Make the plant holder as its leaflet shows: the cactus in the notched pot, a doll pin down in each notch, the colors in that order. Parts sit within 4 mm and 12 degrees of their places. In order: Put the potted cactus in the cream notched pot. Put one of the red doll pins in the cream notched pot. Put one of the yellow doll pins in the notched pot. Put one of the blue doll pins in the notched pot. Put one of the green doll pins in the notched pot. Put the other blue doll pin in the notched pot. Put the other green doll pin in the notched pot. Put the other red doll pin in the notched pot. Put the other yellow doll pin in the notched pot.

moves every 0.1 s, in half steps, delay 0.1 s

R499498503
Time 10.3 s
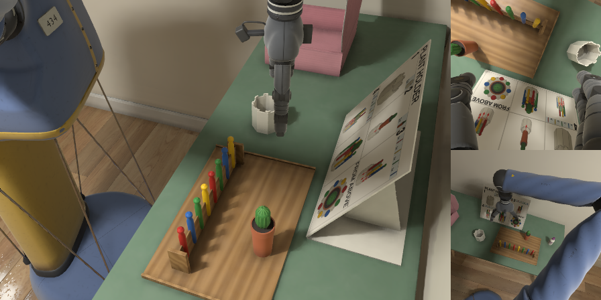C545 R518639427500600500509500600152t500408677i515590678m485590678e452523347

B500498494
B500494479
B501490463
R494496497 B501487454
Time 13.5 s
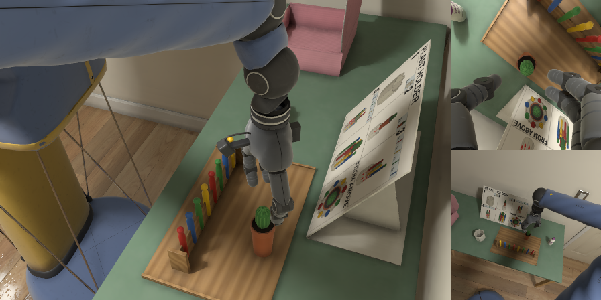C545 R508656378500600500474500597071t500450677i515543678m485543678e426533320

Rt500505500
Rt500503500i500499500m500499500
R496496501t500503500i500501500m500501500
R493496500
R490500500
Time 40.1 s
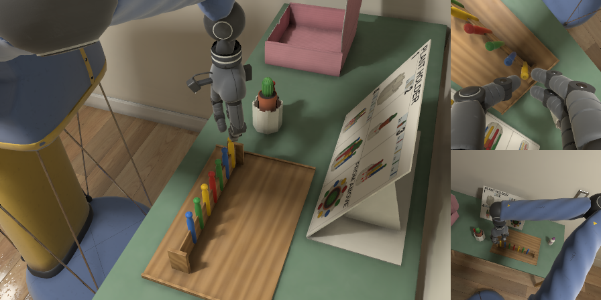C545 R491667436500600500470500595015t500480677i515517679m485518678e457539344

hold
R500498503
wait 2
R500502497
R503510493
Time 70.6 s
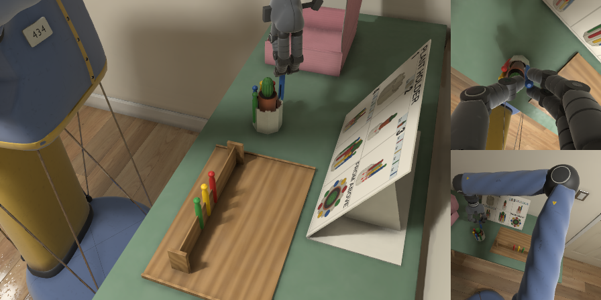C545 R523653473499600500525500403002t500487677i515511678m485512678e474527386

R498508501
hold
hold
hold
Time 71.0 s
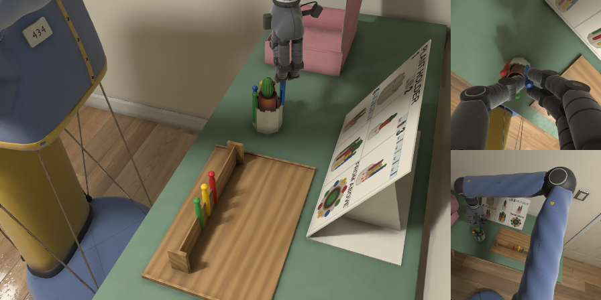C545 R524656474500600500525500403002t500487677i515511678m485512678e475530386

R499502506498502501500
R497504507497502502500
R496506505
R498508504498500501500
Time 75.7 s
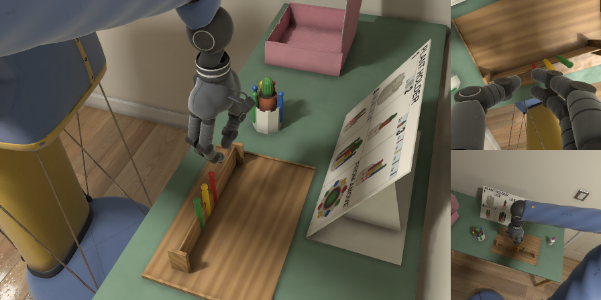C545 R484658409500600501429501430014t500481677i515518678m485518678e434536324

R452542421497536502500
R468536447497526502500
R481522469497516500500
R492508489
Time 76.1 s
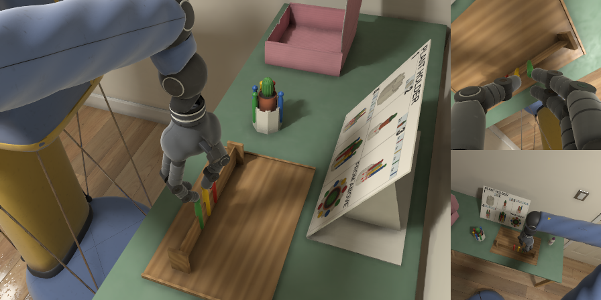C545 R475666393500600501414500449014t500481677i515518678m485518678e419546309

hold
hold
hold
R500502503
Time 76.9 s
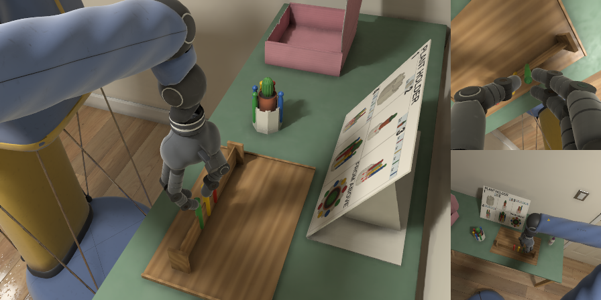C545 R475670392500600500413500451014t500481677i515518678m485518678e419547309

R497512502500500500500t500505500i500496500m500495500
R500504503i500495500m500494500
Rt500505500i500495500m500494500
Rt500505500i500495500m500494500
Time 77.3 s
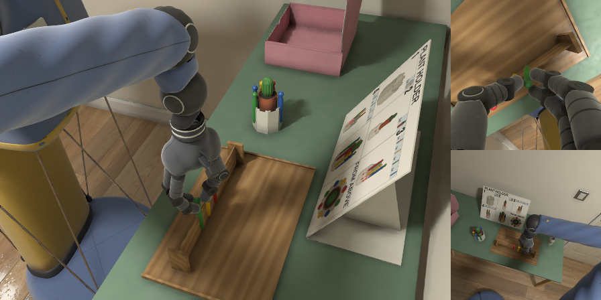C545 R475673392500600500413500451006t500485677i515514678m485514679e421549308

Rt500505500i500495500m500494500
Rt500501500i500499500m500498500
R498494501t500501499i500499499m500499499
R498484501
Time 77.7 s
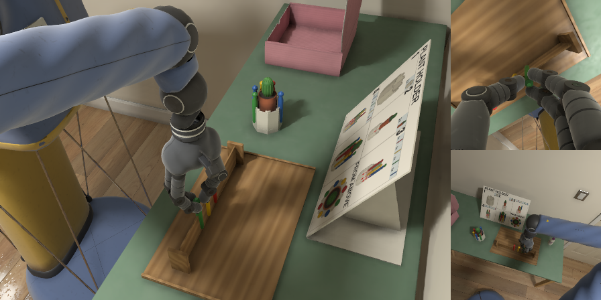C545 R475673392500600500413500451001t500487677i515512679m485510679e421549308

R500468503t500502499
R500440503
R499416506e468460503
R506404513498508501500e476450512
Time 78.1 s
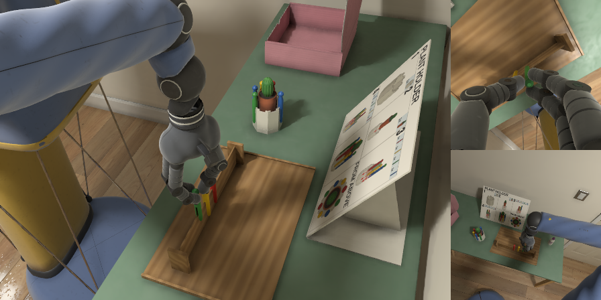C545 R475664392500600500413500451001t500487677i515512678m485511679e418546308

R518402522498520501500e491448521
R540416543498538501500e521448537
R558434564501554502500e543432565
R570460582501568502500e565436582
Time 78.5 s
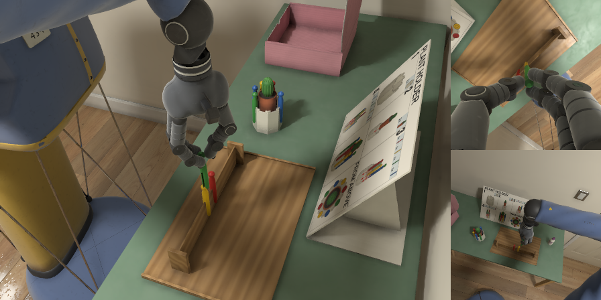C545 R481644398500600500404500471001t500487677i515512678m485511679e417534314

R573480593498578501500e584468578
R571494597500582500500e592496572
R566498598500582497500e587504568
R560500599500582497500e585510572
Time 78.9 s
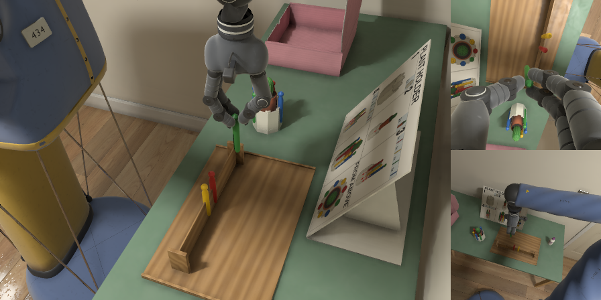C545 R498640418499600500405499530001t500487677i515512678m485511679e435524333

R559500605500582500500e583514576
R555498608500582500500e580516578
R551498611500582497500e574518577
R547498611500582497500e571522580
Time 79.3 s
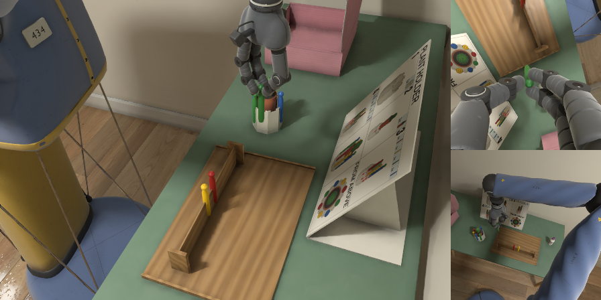C545 R511640441499600499442500581001t500487677i515512678m485511679e454525352

R542500615499584498500e568524586
R539502617499582498500e553502600
R534506613502578499500e543496599
R524516593500564497500
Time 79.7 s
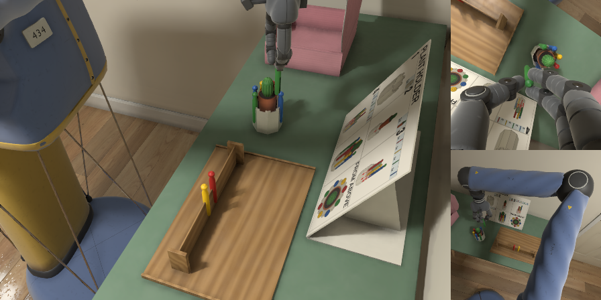C545 R521641466499600499501501600001t500487677i515512678m485511679e469527374

R516534567500548497500
R508548539502528499500
R500556514502510499500
R498548504e516530498
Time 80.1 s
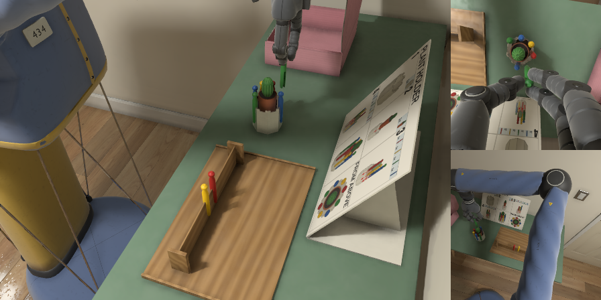C545 R525648479499600499531501595001t500487677i515512678m485511679e477533387

R497530502
R498514504
hold
hold
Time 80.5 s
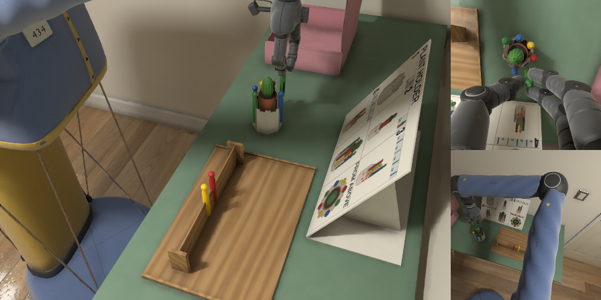C545 R525656479500600500532500595001t500487677i515512678m485511679e480537387

hold
R498498501
hold
R498498501
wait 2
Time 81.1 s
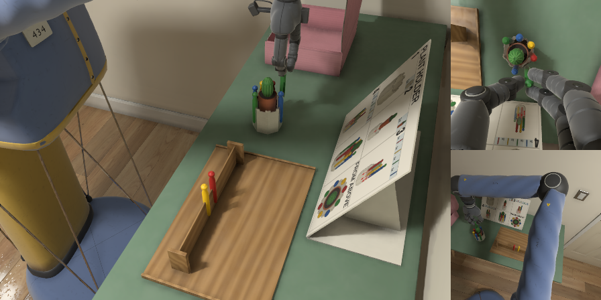C545 R525656479500600500532500595001t500487677i515512678m485511679e480537387

hold
R497500502500502500500
R494502502503502500500
R493506500
R494508502
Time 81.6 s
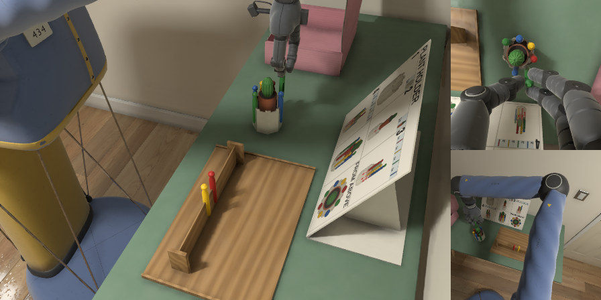C545 R524657479500600501533499595001t500487677i515512678m485511679e480538386

R495508503
R498508504
R498508504
R497508502
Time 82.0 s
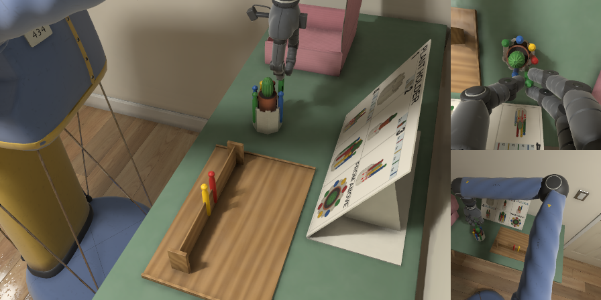C545 R524659479500600501533499595001t500487677i515512678m485511679e480540385

R497510502
R498510501
R500506503
hold
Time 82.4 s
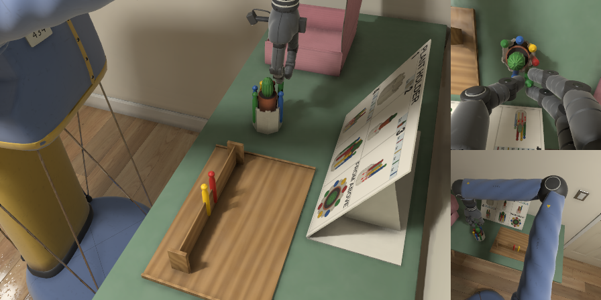C545 R524662479499600501533499595001t500487677i515512678m485511679e481541385

R497498502
hold
hold
R498502504
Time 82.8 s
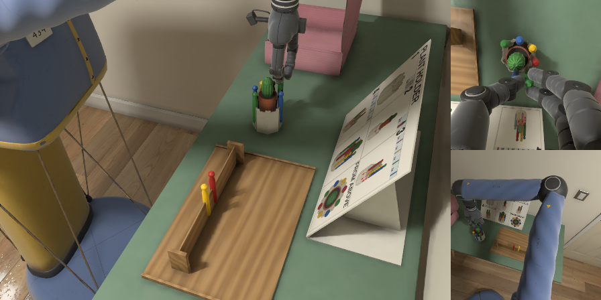C545 R523662479500600501533499595001t500487677i515512678m485511679e481542385

R498506504
R497512502
R497516502
R498514501
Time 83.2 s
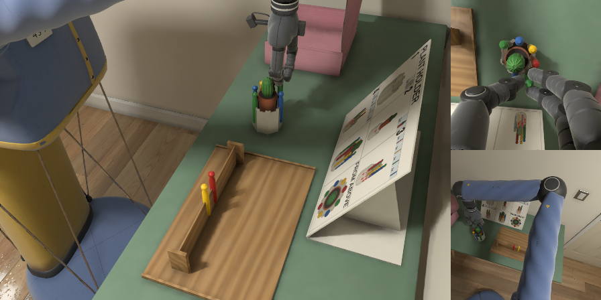C545 R523664479500600501533499595001t500487677i515512678m485511679e482543385

R498508501
R498504504t500501500i500499500m500499500
R498500504t500499500i500501500m500501500
Rt500498500i500502500m500502500
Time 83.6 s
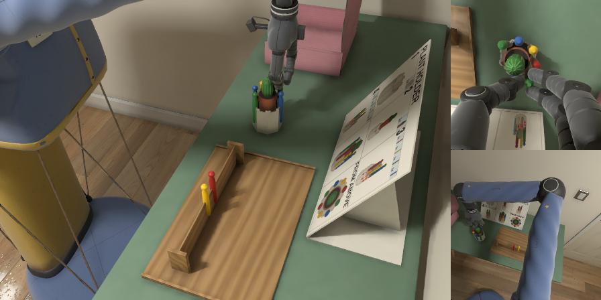C545 R523666479500600501533499595002t500487677i515512678m485511679e482544385

Rt500496500i500504500m500504500
R498498501t500495500i500505500m500505500
Rt500495500m500506500
hold
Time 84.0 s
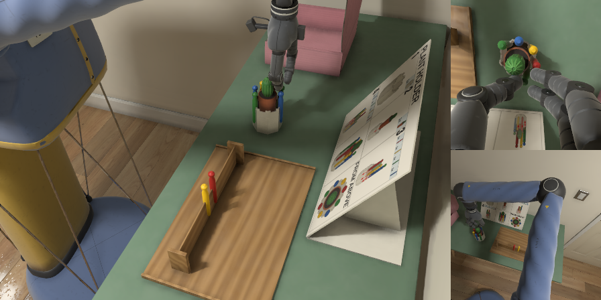C545 R523666479500600501533499595010t500483677i515517678m485515679e482545385

Rm500502500
hold
R500496503
R500484503e496490501
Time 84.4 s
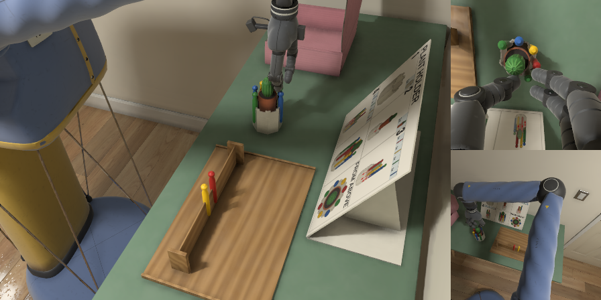C545 R523666479500600501533499595015t500480677i515518678m485518679e482545385

R498472501e490482497
R493456493500496500500e485476489
R486448480500494500500e478470476
R474464460500490500500e473476458
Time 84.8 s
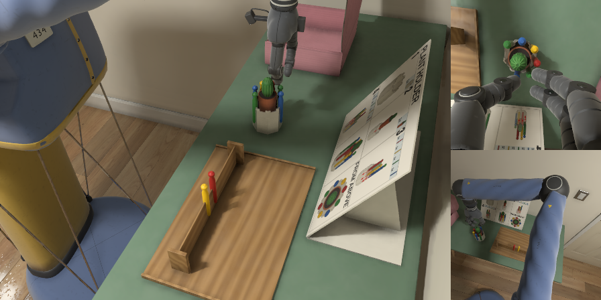C545 R522659478500600502531499595015t500480677i515518678m485518679e480540384

R462482439500484500500e469486439
R448494417498478501500e461490420
R440496401498474501500e449490407
R434496392498472501500e438492399
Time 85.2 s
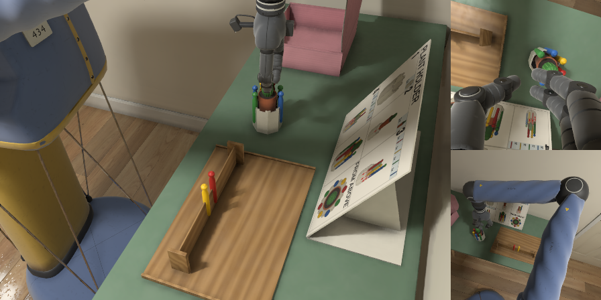C545 R513656461500600501517499599015t500480677i515518678m485518679e472535370

R433496391498472501500e432494401
R433498388498470501500e427496400
R434500390498470501500e422500403
R433512391498472501500e420510404
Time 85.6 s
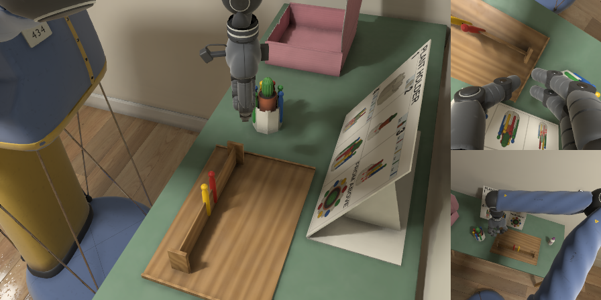C545 R498656436500600501494499600015t500480677i515518678m485518679e456533347

R436524396497474500500e424522409
R445536409497476500500e437530425
R455544426497480502500
R468536451497486502500
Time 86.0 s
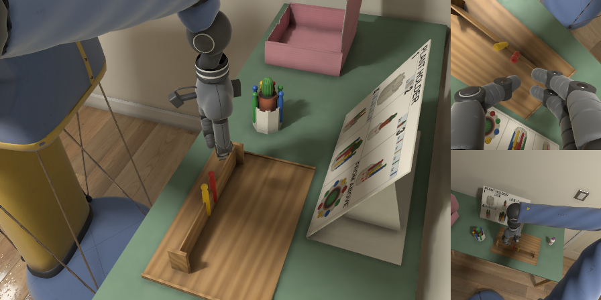C545 R486661416501600501477499597015t500480677i515518678m485518679e439537327

R480522472498492501500
R490508490
hold
hold
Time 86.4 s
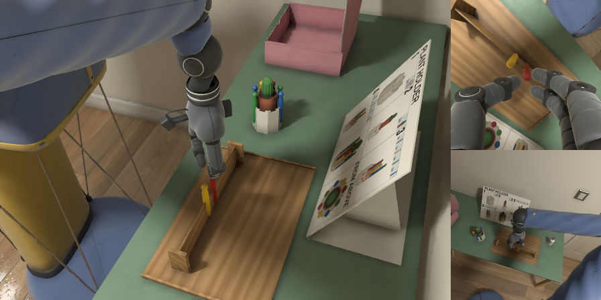C545 R481667408500600500470499595015t500480677i515518678m485518679e435542321

hold
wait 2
R501496504
hold
hold
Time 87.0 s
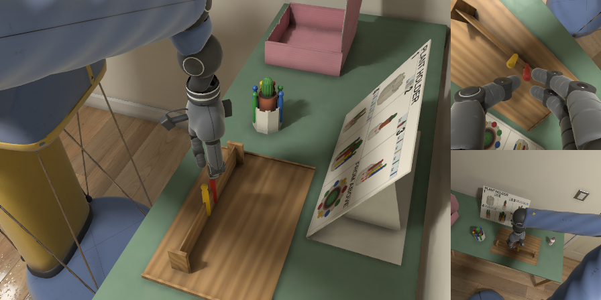C545 R481667409499600500470500595015t500480677i515518678m485518679e435542321

hold
R497502500
R498510497
R499520498
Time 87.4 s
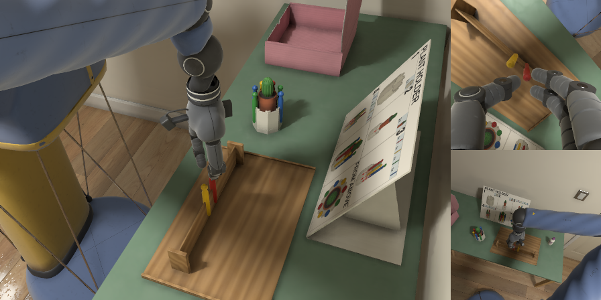C545 R481668408499600500470500595015t500480677i515518678m485518679e435542321

R498524501
R497520502
R500512503499500498500t500505500i500495500m500495500
R500504503t500506500m500494500
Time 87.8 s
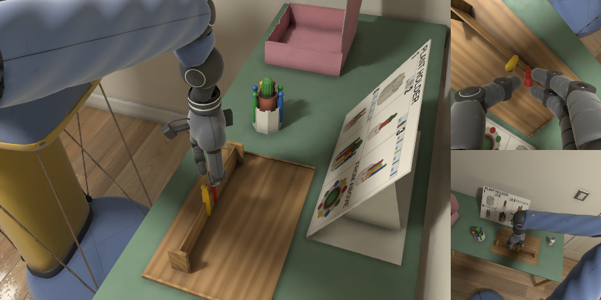C545 R481673408499600500470500595015t500481677i515518678m485518679e437545320

R497500502t500506500i500494500m500494500
Rt500506500i500494500m500494500
R498496501t500506500i500494500m500494500
R500484503t500502499i500499499m500498499e490490497
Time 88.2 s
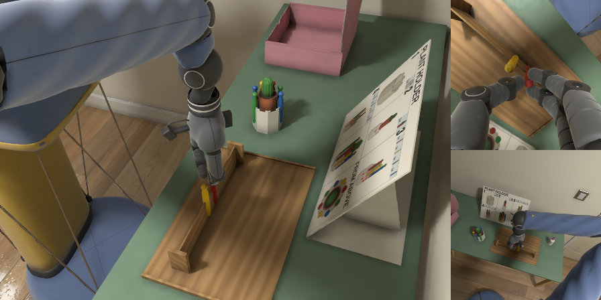C545 R481673408500600500470500595001t500487677i515511679m485511679e437546320

R500466503t500502498i500499498m500498498e483480497
R498438504e473468497
R498418504500498500500i500499499e464458498
R500416514500492500500e473456507
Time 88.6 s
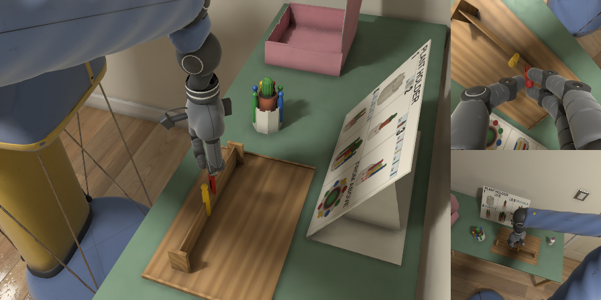C545 R481664408500600500470500595001t500488677i515511678m485511678e434541321

R502424530500484500500e488458518
R506450557498468501500e521466537
R512476582498452501500e551474555
R523492606501436502500e572480574
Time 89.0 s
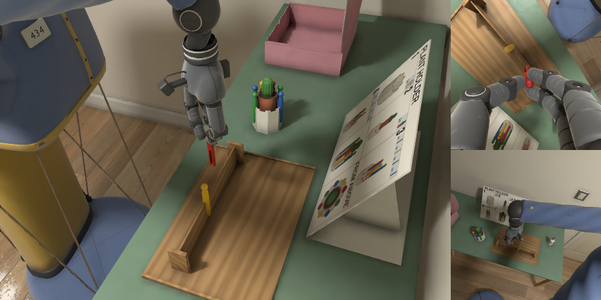C545 R482650417500600500452501588001t500488676i515512678m485511678e432531326

R534496621501424502500e583480593
R543500624500418500500e584484602
R554498621502416499500e577488602
R565498616503416500500e569490601
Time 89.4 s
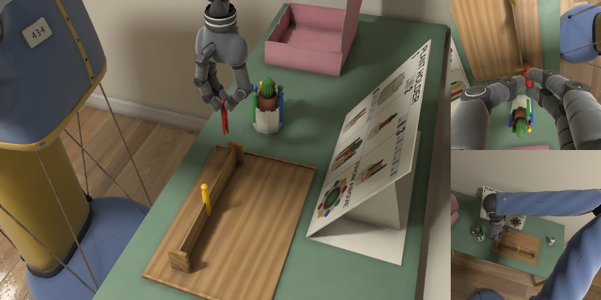C545 R491650442500600499411500546001t500488676i515512678m485511678e451525348

R571498604502418499500e559494598
R571500587503430498500e547500584
R563504568503444498500e537502567
R544514542503462498500
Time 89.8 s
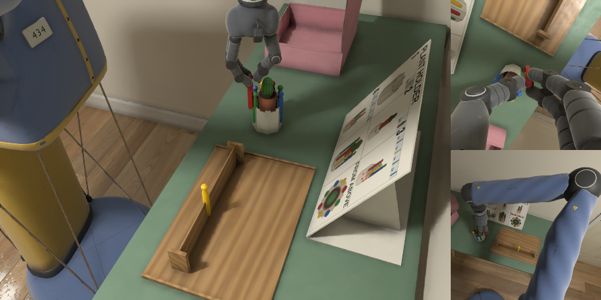C545 R507650464499600499400499490001t500488676i515512678m485511678e464522371

R527524525502478499500
R513526511500490497500
R502520503
R498508501
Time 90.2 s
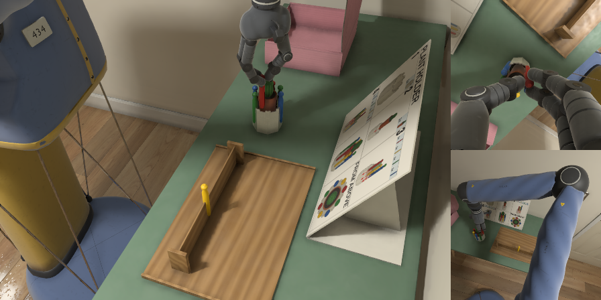C545 R512655468499600499403499475001t500488676i515512678m485511678e470525379

hold
hold
R498502504
R500504507501500502500
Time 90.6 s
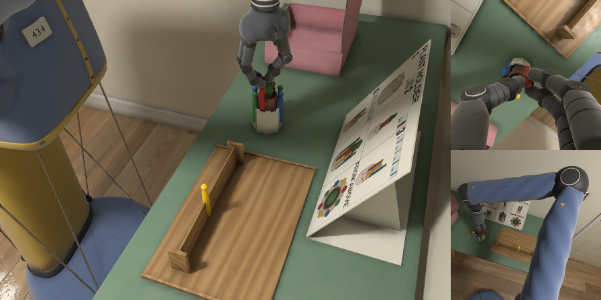C545 R512656468500600500403500475001t500488676i515512678m485511678e470525379

R500506507500500503500
R501508504
R501510504
R500508503
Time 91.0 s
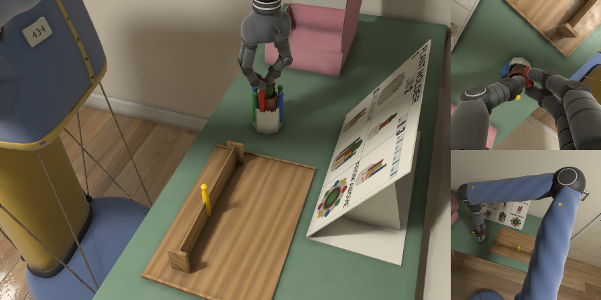C545 R513658469499600500403499475001t500488676i515512678m485511678e472527380

R500508503
R500508503
R498508504
R497508502
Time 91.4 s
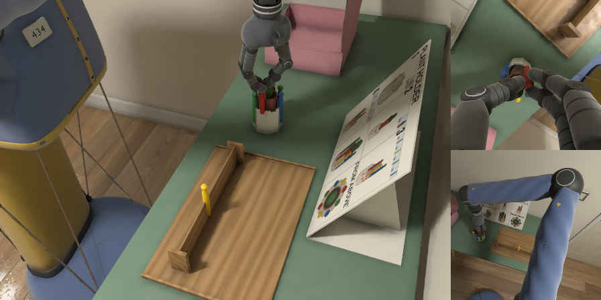C545 R513661469499600500403499475001t500488676i515512678m485511678e473529380

R498508501
R500504503
hold
hold
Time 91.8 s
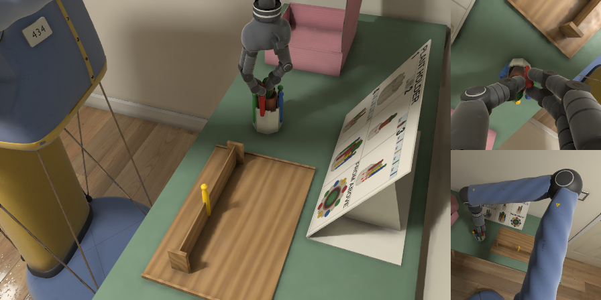C545 R513662469499600500403499475001t500488676i515512678m485511678e473530380

R498502504
R498506504
R498512504
R500516503
R498514501
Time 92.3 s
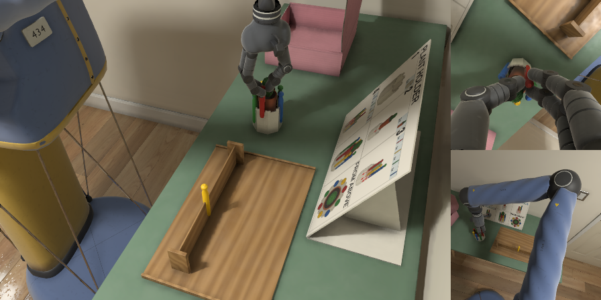C545 R513664470499600500403499475001t500488676i515512678m485511678e474531381

R498508501500500500500e504506502
Rt500499500i500501500m500501500e501502502
Rt500496500i500504500m500504500
Rt500494500i500506500m500507500
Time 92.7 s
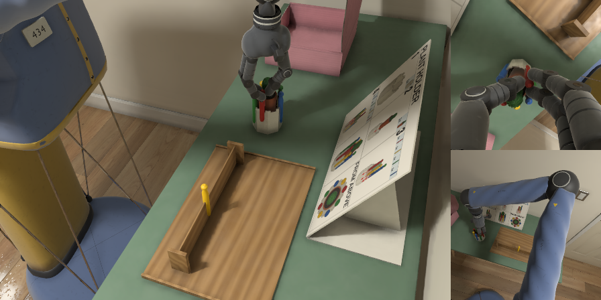C545 R513667469499600500403499475001t500488677i515512678m485511678e475532381

Rt500494500
Ri500504500m500505500
Ri500501500m500502500
R498486504
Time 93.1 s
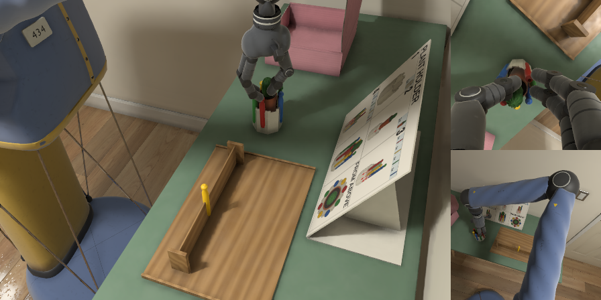C545 R513667469499600500403499475013t500482677i515517678m485517678e475532381

R498474501
R494464495500494500500
R488464484500488500500
R479476463500474500500
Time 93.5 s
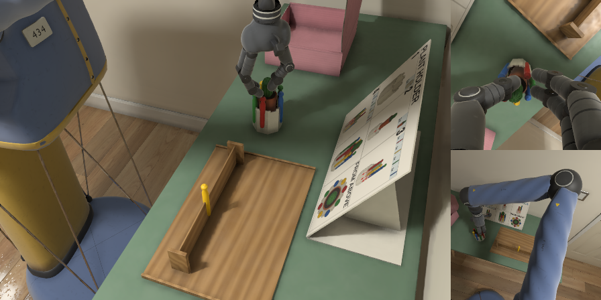C545 R512662469499600500404499473015t500481677i515518678m485518678e473529380

R470490443500460500500e465478454
R459496421500446500500e453476437
R448496402500432500500e442480421
R442496394500426500500e432482411
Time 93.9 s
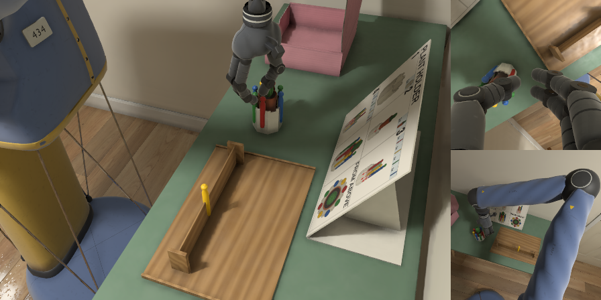C545 R506659456499600499416499446015t500481677i515518678m485518678e464524369

R443498391500426500500e427486410
R442498389500424500500e422490411
R442498389498424501500e418494411
R444502393498426501500e417502414
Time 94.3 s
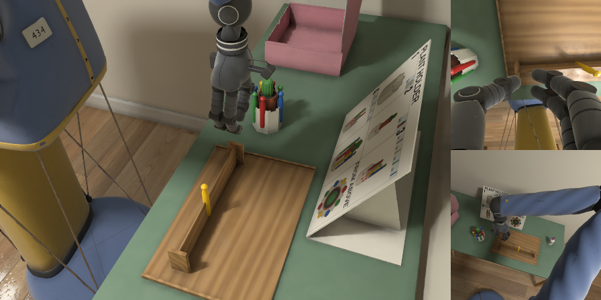C545 R493659431500600500460500409015t500481677i515518678m485518678e447520349

R446510396498428501500e421518412
R455522412498438501500e442558404
R462534429498450501500e462594402
R475530451498466501500e476576431
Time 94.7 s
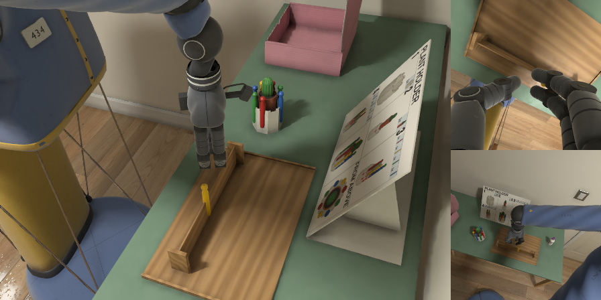C545 R481662409501600500512500401015t500481677i515518678m485518678e430525328

R486520473498480501500e487536468
R493508493498490501500
hold
hold
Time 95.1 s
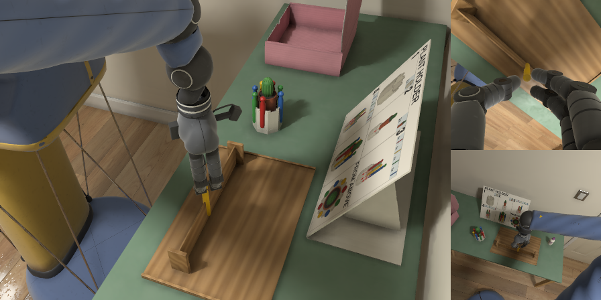C545 R477667401500600501531501405015t500481677i515518678m485518678e426535318

hold
hold
hold
R498502504
